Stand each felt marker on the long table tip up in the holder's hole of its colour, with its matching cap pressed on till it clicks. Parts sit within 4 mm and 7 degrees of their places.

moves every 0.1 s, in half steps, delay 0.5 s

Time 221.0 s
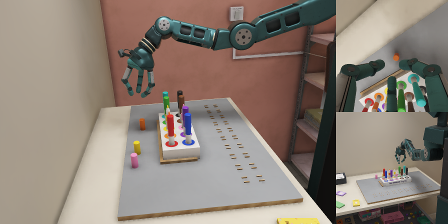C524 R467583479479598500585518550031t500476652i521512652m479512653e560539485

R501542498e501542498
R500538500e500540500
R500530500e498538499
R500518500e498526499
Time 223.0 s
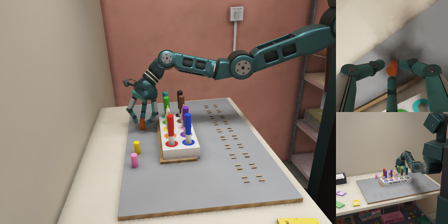C524 R469609480480598500585517549031t500476652i521512652m479512653e561562484

R500504500
R501506498t500505500i496498500m505497500
R501502498t500505500i495497500m505497500
R500492500t500505500i495497500m505497500
R501478498t500505500i495497500m505497500
R508460484499500497500t500504498i494496497m507496497
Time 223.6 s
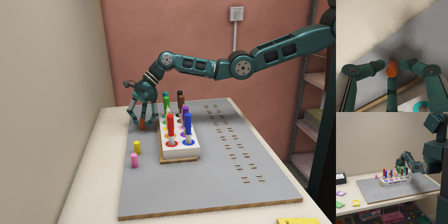C524 R468610480480598500585517549026t500479652i519511653m482510653e561562484

R518442462498498495500t500513493i482490489m518489488
R527424442500498491500t500522487i472484479m528484478
R540416428501496489500t500524485i470483476m530482475
R552414423502494492500i471483477m529483476
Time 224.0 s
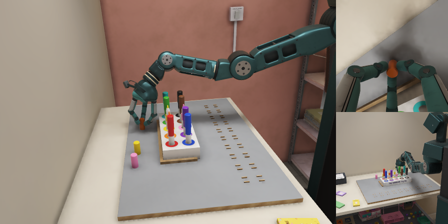C524 R469608479480598501585518549018t500483653i516509654m486508654e561562484

R561420422502494492500i471483478m529483477
R569430424502494492500
R571442429502492492500
R563464441499492493500
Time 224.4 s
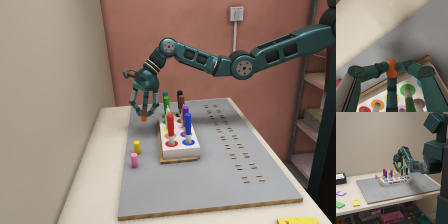C524 R474592468485599500585513551013t500485652i514508652m488507652e560560478

R547482456499494493500
R524494476500496496500
R508498493
hold
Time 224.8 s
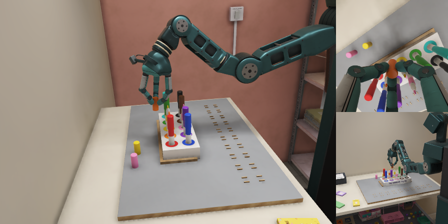C524 R489577451489599500583509555013t500485651i514508652m488507652e561561468

hold
R501508498500500496500
R504518497
R503526499502500496500
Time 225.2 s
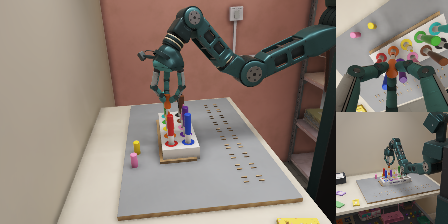C524 R495574445492600500581507558013t500485651i514508652m488507652e562562465

R500532500
R500536500500500500500
R500538500
R498536499
R500536500
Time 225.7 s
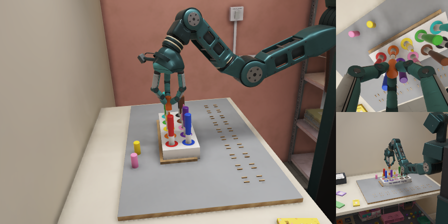C524 R496577445494600500582505558013t500485651i514508652m488507652e563563465

R500532500
R502538501
R500538500
hold
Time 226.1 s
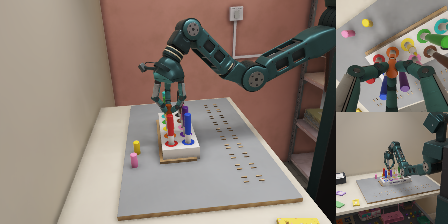C524 R496585445495600500582504558013t500485651i514508652m488507652e565568465

R497522501
R499504502
R498494499
R500484500
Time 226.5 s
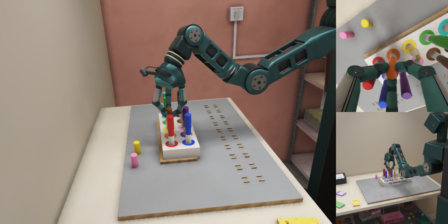C524 R496586445492600499581507558013t500485651i514508651m488507651e566570465

R502484501
R502490501
hold
hold
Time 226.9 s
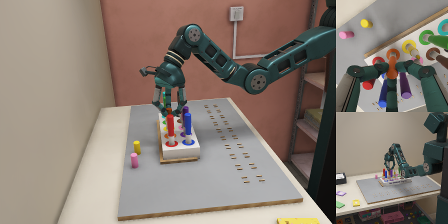C524 R496586445494600500581505558013t500485651i514508651m488507651e565568465

R498504499t500517491i477487485m523487484
R500508500t500506497i492495496m508495496
R502510501t500499500i501500500m499500500
R500508500t500499500
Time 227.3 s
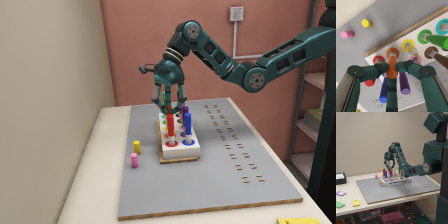C524 R496584445495600500582505558013t500485651i514508651m488507652e565567465

Rt500499500i501501500m499501500
R500498500t500498499i501501499m499501499
R500486500t500495500i504502500m494503500
R496476498t500493501i505503500m494504500
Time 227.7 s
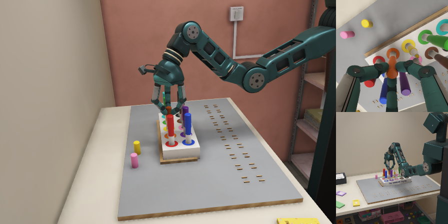C524 R496585445495600500582504558015t500484651i514508652m487508652e565568465

R476474489494504499500t500495501
R451478482487508499500
R429502482487508505500
R419532484489508515500
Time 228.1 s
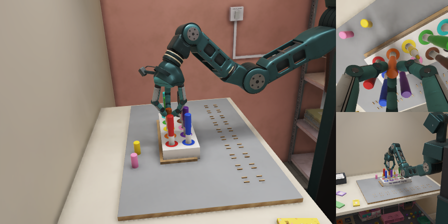C524 R496585445495600500582504558020t500482651i516509652m485509652e565567465

R422564483491506524500
R429586482496506533500
R450586483498506537500
R470570488500506533500
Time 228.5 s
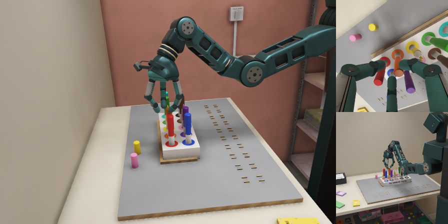C524 R488580442495600494584507554031t500476652i521512652m479512652e561558465

R486540493499504522500
hold
hold
hold
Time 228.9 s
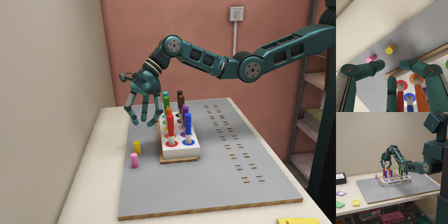C524 R472595438477597490583525550032t500476652i521512652m479512652e563564465

R500512500502500501500
R500524500
R500530500
R499530502
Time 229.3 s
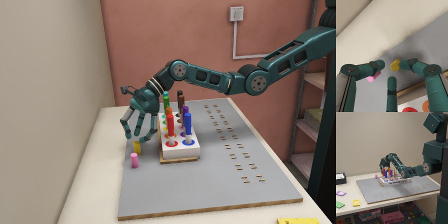C524 R468602437464593490580536548032t500476652i521512652m479512652e566570464

R499524502499500502500
R502514501
R500506500
hold
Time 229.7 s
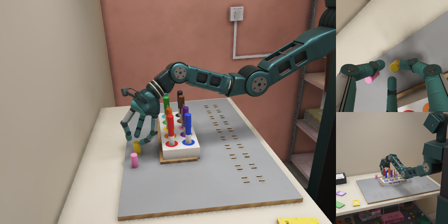C524 R468605437464593491580536548032t500476652i521512652m479512652e567571464

R500500500
hold
Rt500502500i498499500m502499500
R501502498t500504500i497498500m504498500
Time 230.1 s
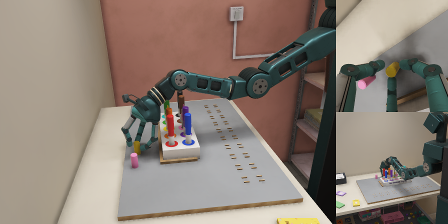C524 R468609437463593491580537548032t500476652i521512652m479512652e568572465

R501504498
R500504500t500504500i497498500m504498500
Rt500504500i497498500m504498500
R500492500t500504500i497498500m504498500
R501478503501498498500t500504500i496498500m504498500
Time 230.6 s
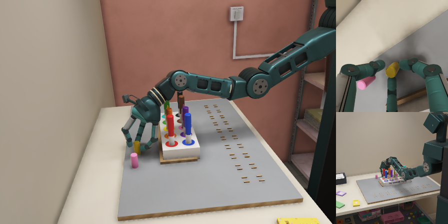C524 R468610437463593491580537548029t500478652i520512652m480511652e568572465

R505452509503488495500t500504500i496498500m505497500
R509428518503476493500t500504498i495497497m506496496
R518412528503466488500t500513493i483490489m518490488
R529402538505458485500t500521487i473484480m528484479
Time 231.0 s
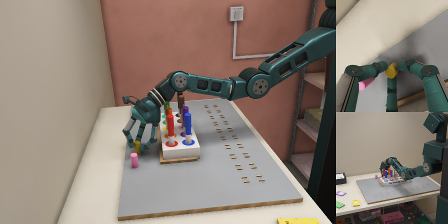C524 R468610437463593491580537548020t500483652i517510652m484509653e568572465

R543404544507452486500t500523486i471483478m530483477
R557416549508448488500i472484479m529483478
R567438551507444490500t500521487
R573458552506444492500
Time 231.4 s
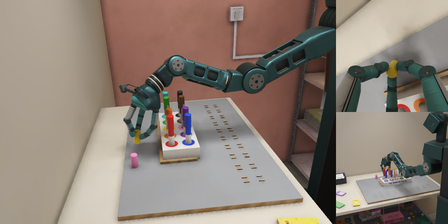C524 R471596441470595488573531561015t500485652i515509652m486508652e563565468

R567478545505452494500
R555490534504462495500
R531498519504478497500
hold
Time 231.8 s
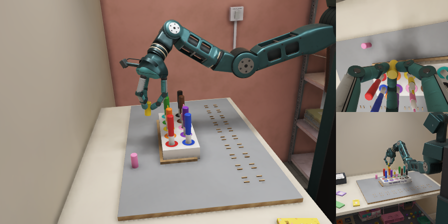C524 R483578451484597484546522586013t500486651i514508651m487508651e559556477

hold
hold
R499500497505500494500
R500502496509500491500
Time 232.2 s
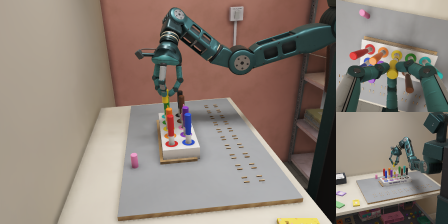C524 R494574458490598484521518596013t500486651i514508651m487508651e559557483

R498508495508500493500
R499518497
R500526500
R499532502
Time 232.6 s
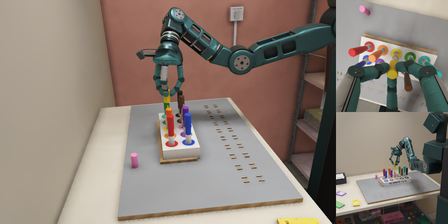C524 R494574458492599486521516597013t500486651i514508651m487508651e559555482

R500534500
R503538499
R503536499
R503534499
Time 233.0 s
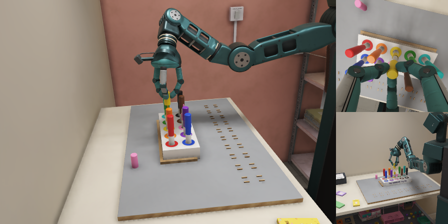C524 R495578458496599489521512597013t500486651i514508651m487508651e558555481

R502530501
R502538501
R500538500
R498534499
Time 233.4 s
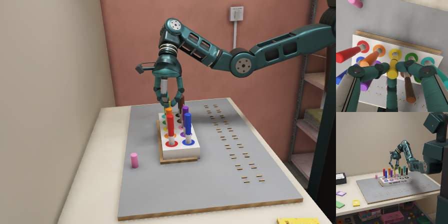C524 R495586458496599489521512597013t500486651i514508651m487508651e560560481

R498520499
R498504499
R498492499
R498484499
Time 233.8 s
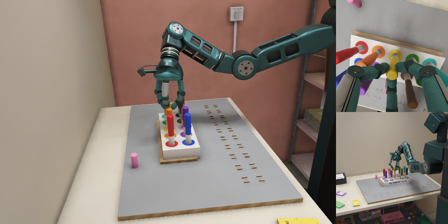C524 R495587458493599488521513597013t500486650i514508650m487507651e561561481

R500484500
R502490501
hold
hold
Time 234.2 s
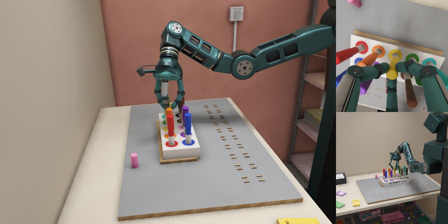C524 R495586458495599489521512597013t500486650i514508650m487507651e560560481

R500506500t500516491i478488486m522487485
R500510500t500506497i492495496m508495496
R500508500t500499500i501500500m499500500
R501506498t500499500
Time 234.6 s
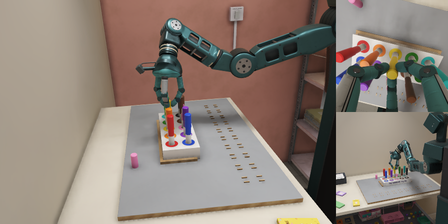C524 R495584458496599489521512597013t500486650i514508650m487507651e560559481

Rt500498500i501501500m499501500
R500498500t500498500i501501500m499501500
R500486500t500497500i503502500m497502500
R497474496501502498500
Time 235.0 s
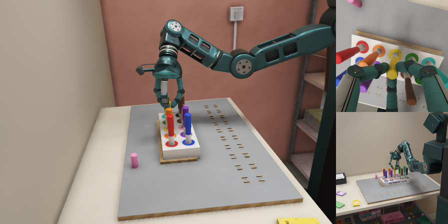C524 R495585458496599489521512597016t500485651i515509651m486508652e560560481

R483464479501512494500t500497500m496502500
R466462455498522490500t500496501i502501501m497502500
R449478434498528495500t500496501
R437502422498532504500t500497501m498501500
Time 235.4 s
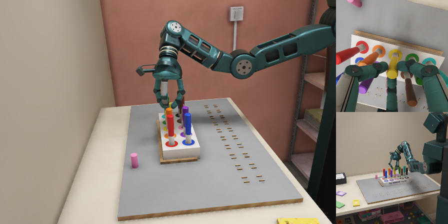C524 R495585458496599489521512597021t500482651i517510651m484509652e560559481

R435532412498536514500t500498501i501501501
R439558408496538522500
R449582410492536527500
R457590418491534529500
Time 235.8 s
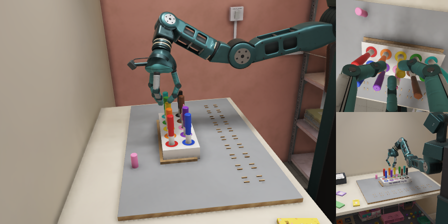C524 R488578449499599489535511593028t500478652i520511652m480511652e556546475

R467580434492530527500
R476560451493522523500
R488532474495512515500
hold
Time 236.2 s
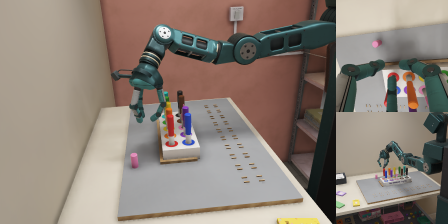C524 R475589430483598487557520580031t500476653i521512653m479512652e558548464

hold
hold
R500502500
R500504500
